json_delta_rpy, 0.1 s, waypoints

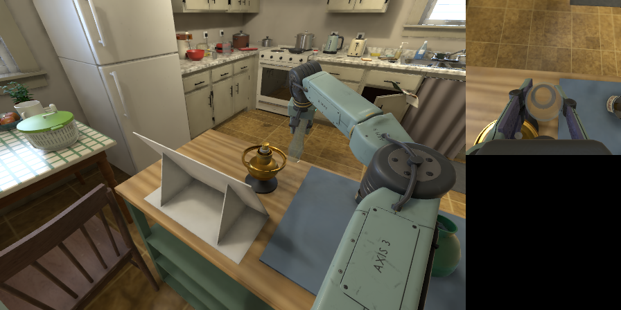R 956 140 1004, 48 -1 -88, -3 -100 0, 39. Base. Head 29 35. Camera 233 42 1364, 72 39 -58, 48 -88 0

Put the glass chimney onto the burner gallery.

{"arm": {"position": {"x": -25.4, "y": 17.1, "z": 73.8}, "rotation": {"roll": -0.1, "pitch": -0.1, "yaw": 6.8}, "grip": 0.25}, "base": {"forward": -0.3, "left": -0.5, "turn_left": 0.1}, "head": {"pan": 0.1, "tilt": -0.4}}
